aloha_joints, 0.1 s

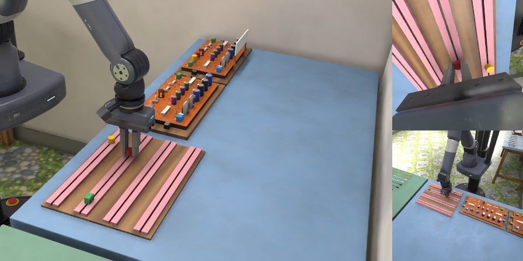R joints -6 47 94 0 39 -96, 489 44 29, -1 0 -100, -98 -20 1, 17. Torso joints 514. Base. Camera 1107 -740 696, -41 75 -52, 85 52 6
[-0.103, 0.819, 1.649, -0.003, 0.680, -1.667, 0.15, 0.514, 0.000, 0.000, 0.000]

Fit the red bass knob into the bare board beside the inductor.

[-0.106, 0.754, 1.647, -0.003, 0.747, -1.664, 0.00, 0.514, 0.000, 0.000, 0.000]
